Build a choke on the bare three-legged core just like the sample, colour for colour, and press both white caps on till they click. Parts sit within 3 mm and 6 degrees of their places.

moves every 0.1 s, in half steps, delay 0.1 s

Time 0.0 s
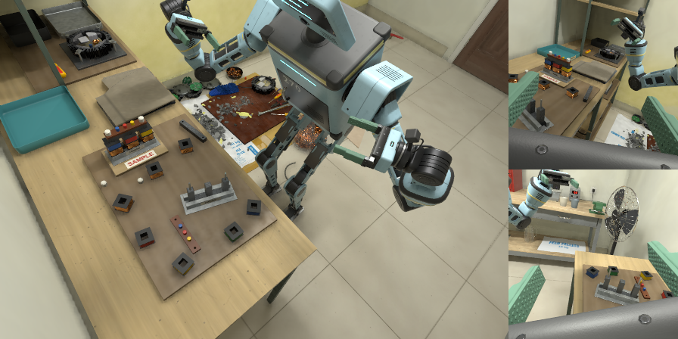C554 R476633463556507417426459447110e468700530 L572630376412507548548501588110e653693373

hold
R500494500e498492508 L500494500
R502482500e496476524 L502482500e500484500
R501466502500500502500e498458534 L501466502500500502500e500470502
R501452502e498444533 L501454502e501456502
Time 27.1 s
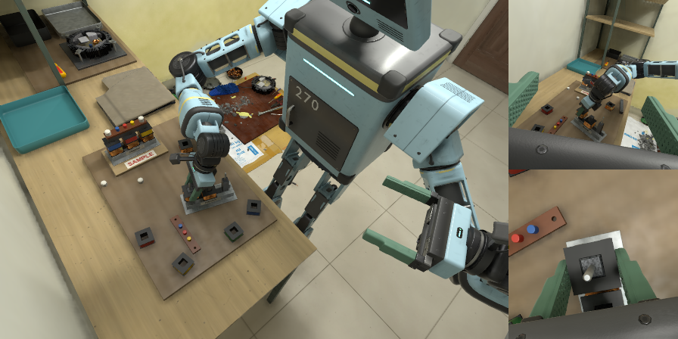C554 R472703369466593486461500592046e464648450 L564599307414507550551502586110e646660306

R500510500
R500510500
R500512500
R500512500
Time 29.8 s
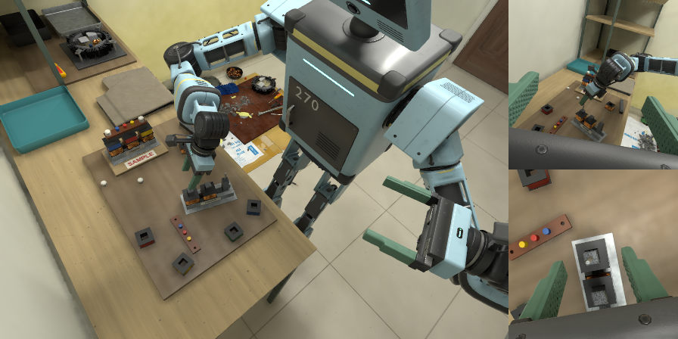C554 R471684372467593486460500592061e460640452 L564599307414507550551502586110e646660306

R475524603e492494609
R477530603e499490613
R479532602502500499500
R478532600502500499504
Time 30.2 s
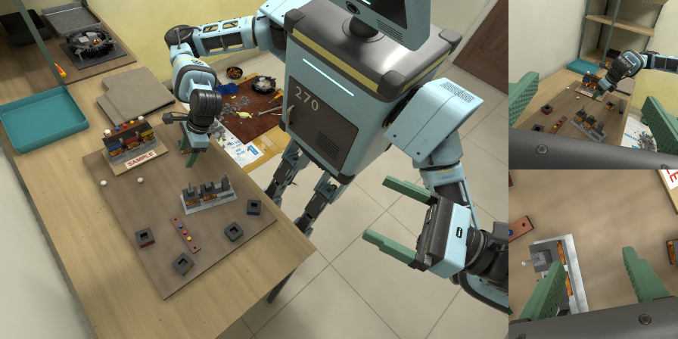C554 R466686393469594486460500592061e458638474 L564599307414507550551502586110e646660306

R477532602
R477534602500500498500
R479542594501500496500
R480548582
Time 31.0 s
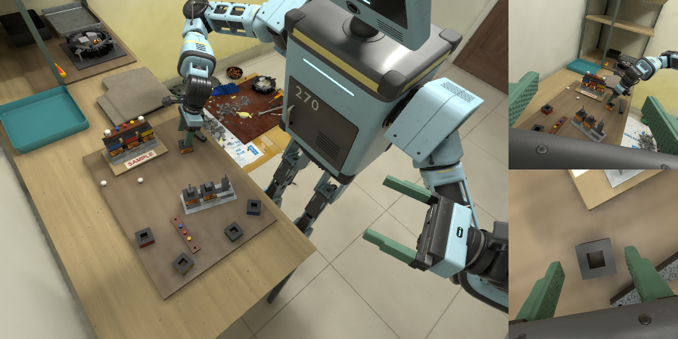C554 R459703427471595487459500591065e468633509 L564599307414507550551502586110e646660306

hold
hold
R502522499
R505542497500502500500
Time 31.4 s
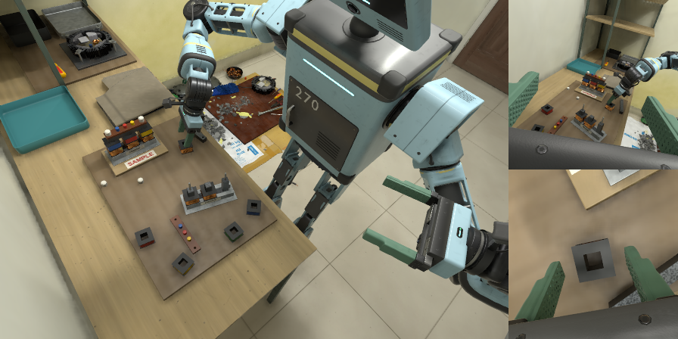C554 R458705427471595488459500591065e468633509 L564599307414507550551502586110e646660306

R502550499
R500544500e498512489
R500528500
hold
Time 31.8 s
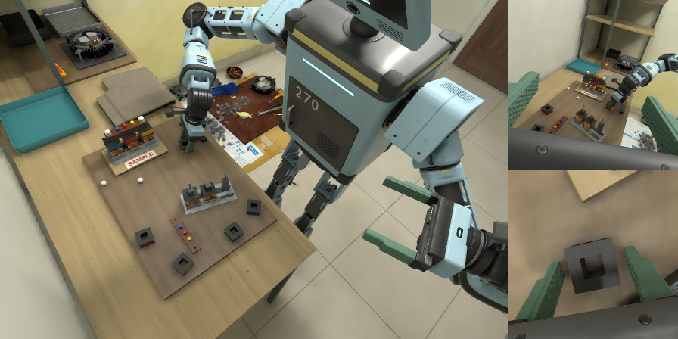C554 R459715427471595488460499592065e468637507 L564599307414507550551502586110e646659306

hold
R500500500500500500470
hold
hold
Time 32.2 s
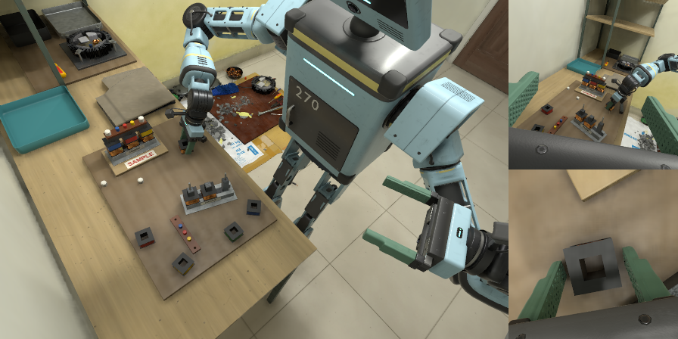C554 R459716427471595488460500592054e468637506 L564599307414507550551502586110e646659306

hold
hold
hold
R503476497
R506452491
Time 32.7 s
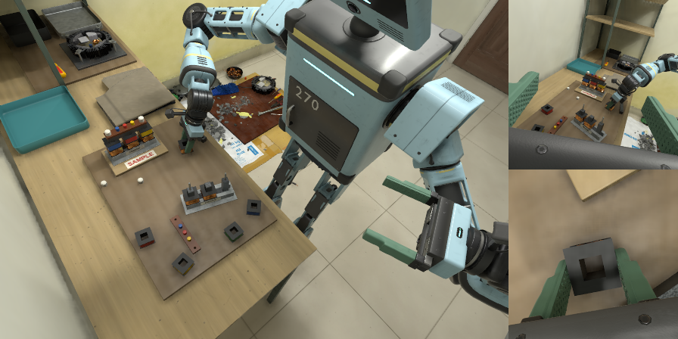C554 R459716427472595488460500592046e468637506 L564599307414507550551502586110e646659306

R521436472
R542434453
R555438433
R563450425e472524413
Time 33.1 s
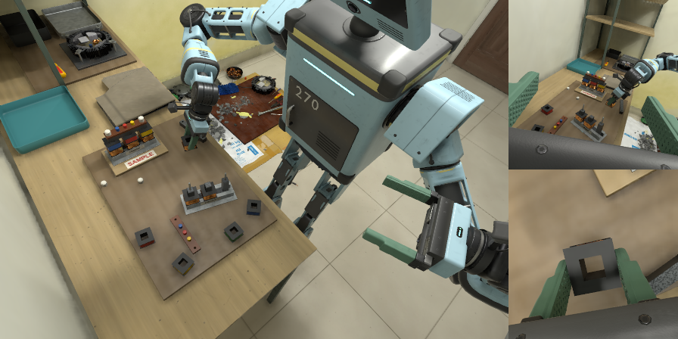C554 R465702420471595488460500592046e466636503 L564599307414507550551502586110e646659306

R564456421e473524399
R566456421e479524392
R566454421e487522386
R566454421498502500500e492512381
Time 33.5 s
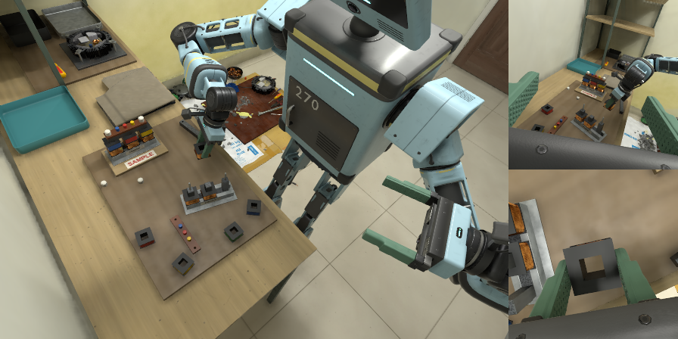C554 R480692403471595488460499592046e461642482 L564599307414507550551502586110e646659306

R564456421e491482376
R564458423500500498500e493454377
R558470432e500444389
R549492442e505452411
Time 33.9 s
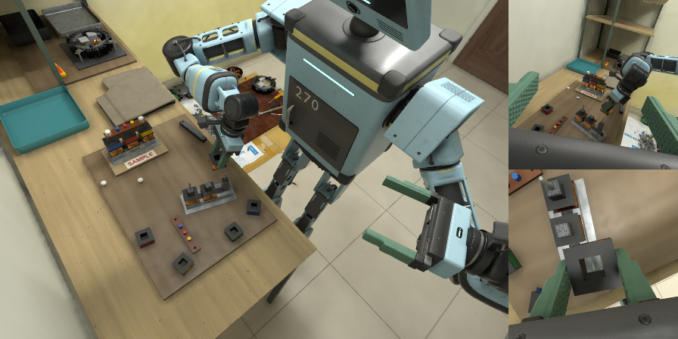C554 R493683386471595488461500592046e459639455 L564599307414507550551502586110e646659306

R528520468e506472450
R509538488e504498484
R500546500e503516503
R500544502
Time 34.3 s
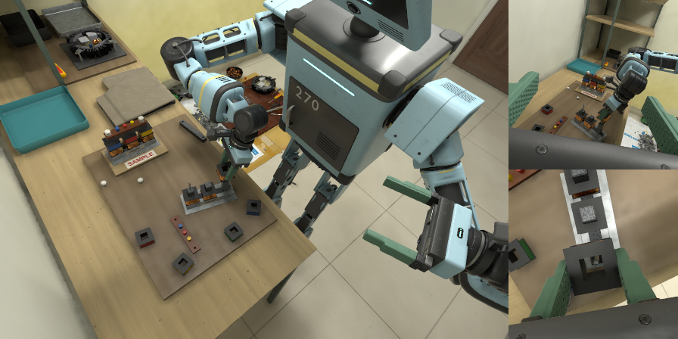C554 R498688380472595488461500592046e461632443 L564599307414507550551502586110e646659306

R500524500
hold
hold
hold
R500500502
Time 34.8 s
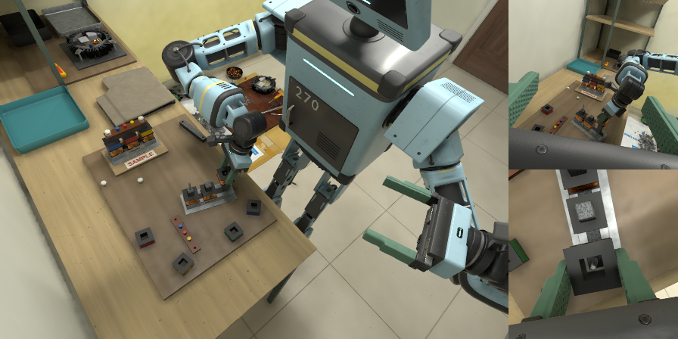C554 R499693381472595488461500592046e461636444 L564599307414507550551502586110e646659306

R500504502500502500500
R500508500
R500510500500502500500
R500510500
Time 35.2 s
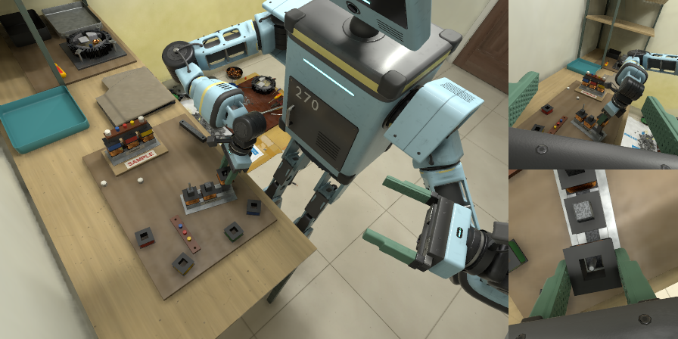C554 R498694381472595488461500592046e461636444 L564599307414507550551502586110e646660306

R500510500
R500510500
R500510500
R500510500
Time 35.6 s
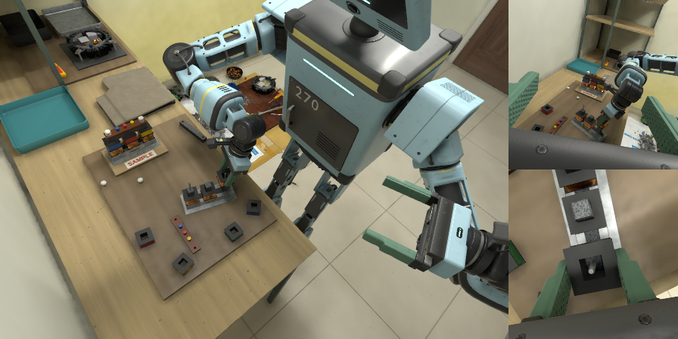C554 R498696381472595488462500592046e462638444 L564599307414507550551502586110e646660306

R500512500
R500512500
R500510500
R500508500
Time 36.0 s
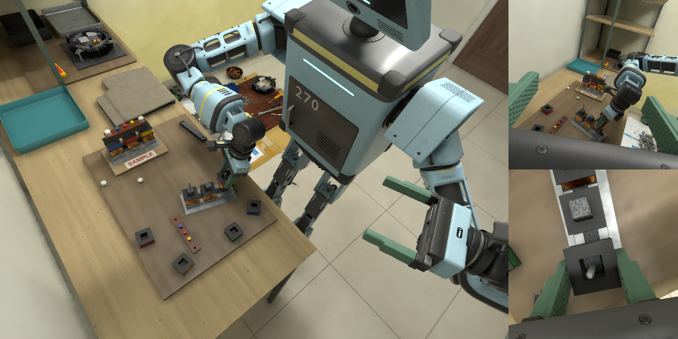C554 R498699381472595488462500592046e462639444 L564599307414507550551502586110e646660306

R500510500
R500510500
R500510500
R500510500
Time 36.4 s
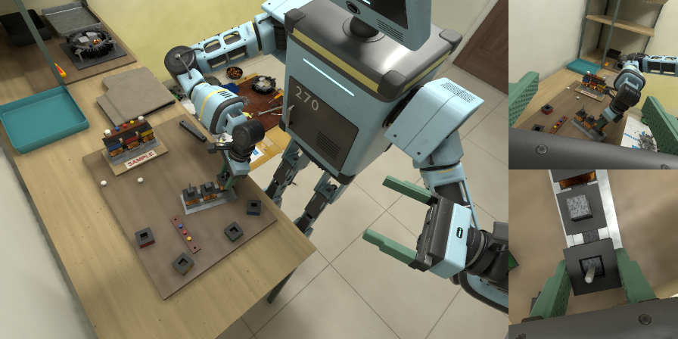C554 R498702381472595488462500592046e462640444 L564599307414507550551502586110e646660306

R500512500
R500510500
R500510500
R500510500
